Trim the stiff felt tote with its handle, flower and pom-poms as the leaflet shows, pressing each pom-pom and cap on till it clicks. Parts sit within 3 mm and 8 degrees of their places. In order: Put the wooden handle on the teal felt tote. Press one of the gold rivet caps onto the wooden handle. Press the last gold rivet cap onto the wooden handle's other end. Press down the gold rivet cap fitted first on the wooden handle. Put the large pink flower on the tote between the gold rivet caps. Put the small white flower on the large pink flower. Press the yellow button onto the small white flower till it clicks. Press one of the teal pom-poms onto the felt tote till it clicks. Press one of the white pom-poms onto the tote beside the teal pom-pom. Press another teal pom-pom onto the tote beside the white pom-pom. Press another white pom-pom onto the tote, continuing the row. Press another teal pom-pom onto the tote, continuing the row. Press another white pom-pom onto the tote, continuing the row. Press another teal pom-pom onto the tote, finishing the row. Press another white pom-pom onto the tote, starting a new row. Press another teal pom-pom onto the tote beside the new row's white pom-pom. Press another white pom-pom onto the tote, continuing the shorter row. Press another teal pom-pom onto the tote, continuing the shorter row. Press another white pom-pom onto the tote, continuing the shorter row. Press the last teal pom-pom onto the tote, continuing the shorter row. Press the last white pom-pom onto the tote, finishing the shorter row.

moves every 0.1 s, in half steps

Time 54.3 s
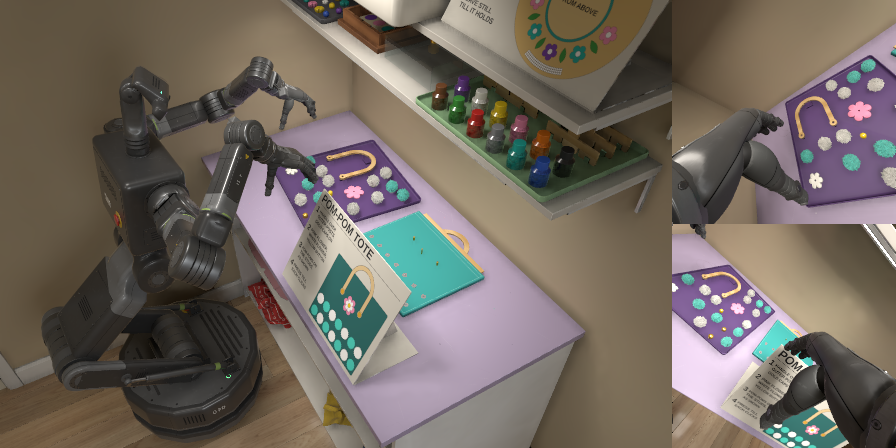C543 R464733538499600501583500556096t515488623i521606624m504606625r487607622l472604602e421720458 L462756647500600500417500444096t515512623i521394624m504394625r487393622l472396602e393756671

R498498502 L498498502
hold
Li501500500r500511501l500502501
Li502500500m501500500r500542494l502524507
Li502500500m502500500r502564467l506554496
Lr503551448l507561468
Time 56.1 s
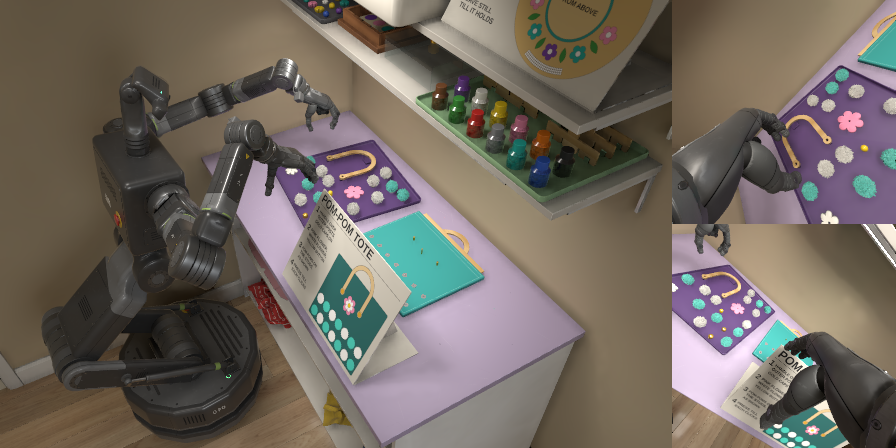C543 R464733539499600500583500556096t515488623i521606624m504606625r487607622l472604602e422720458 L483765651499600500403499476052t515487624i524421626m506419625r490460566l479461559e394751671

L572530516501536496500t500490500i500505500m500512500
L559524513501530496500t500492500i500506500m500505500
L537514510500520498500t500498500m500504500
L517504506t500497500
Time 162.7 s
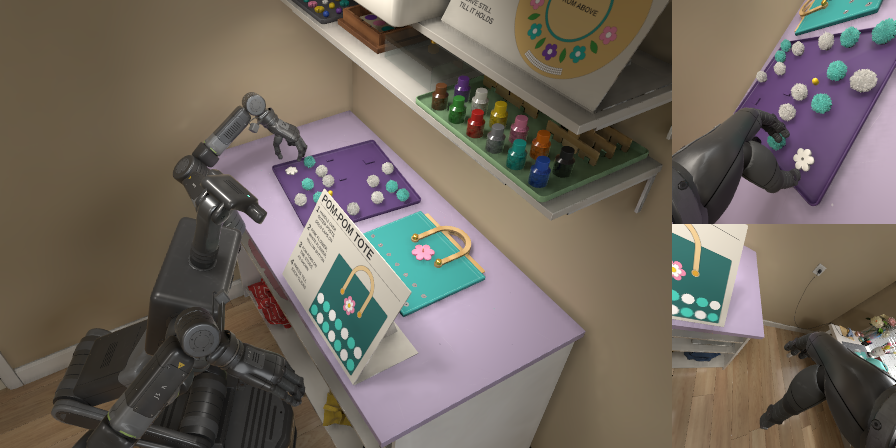C543 R461755405500600500600500495096t515488623i521606624m504606625r487607622l472604602e387750364 L452798656501600500401501511050t515486624i523421626m507420625r490460566l478461560e376789622

hold
hold
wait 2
L504498496
hold
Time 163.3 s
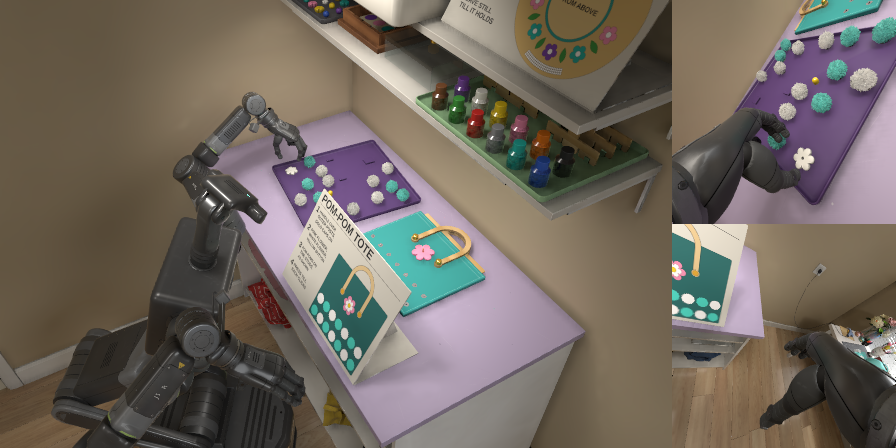C543 R461755405500600500600500495096t515488623i521606624m504606625r487607622l472604602e387750364 L452798656500600500401500511050t515486624i523421626m507420625r490460566l478461560e376788622

hold
hold
L501518499
L501538499e495520494
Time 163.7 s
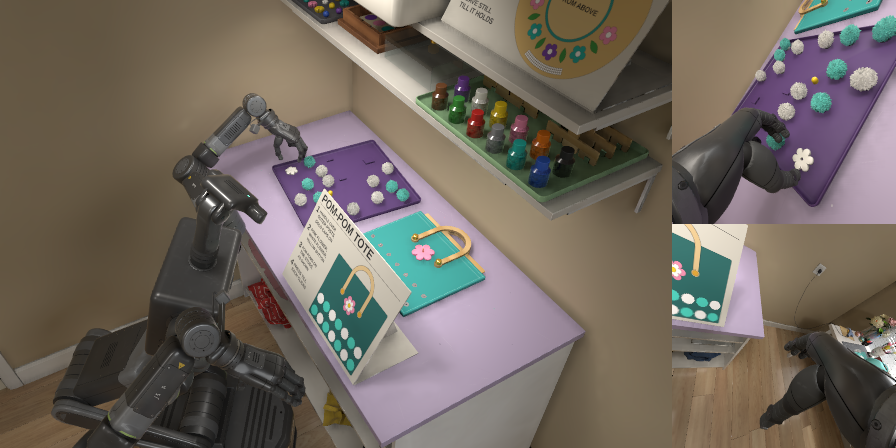C543 R461755405500600500600500495096t515488623i521606624m504606625r487607622l472604602e387750364 L452800656500600500401500511050t515486624i523421626m507420625r490460566l478461560e375789622

L501550499
L501548499
L501544499
L501538499
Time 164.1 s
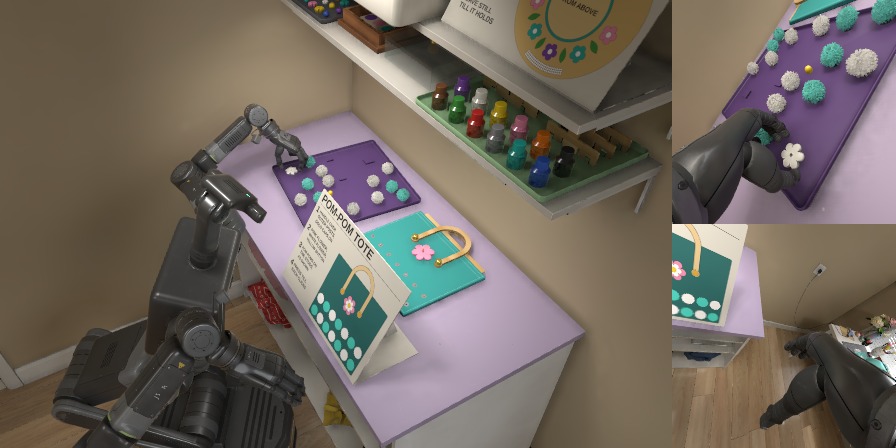C543 R461755405500600500600500495096t515488623i521606624m504606625r487607622l472604602e387750364 L452810656500600500401500511050t515486624i523421626m507420625r490460566l478461560e373793620

L501522499
hold
hold
Lt500497500i500503500m500503500
Lt500495500i500508500m500509500
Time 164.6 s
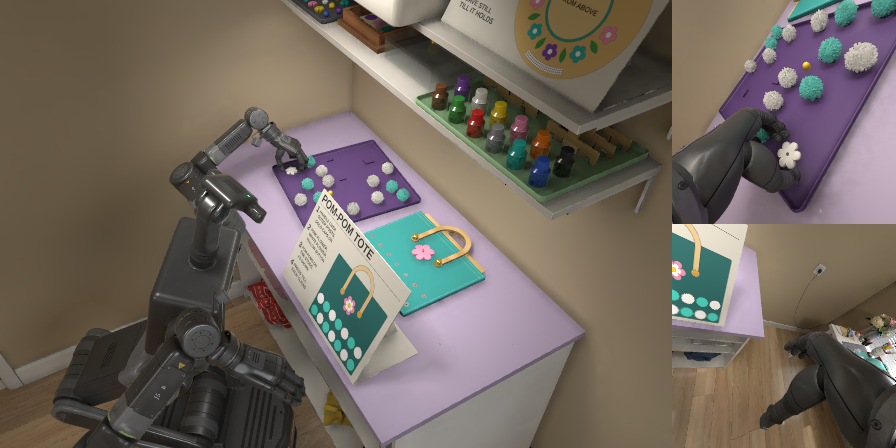C543 R461755405500600500600500495096t515488623i521606624m504606625r487607622l472604602e387750364 L452812656500600500401500511048t515485624i523422626m507422625r490460566l478461560e373794619

L500502500i500510500m500510500
Lt500495500i500506500m500505500
Li500504500
Li500501499m500502499r500500499l500500499
Lm500503499r500500497l500500497
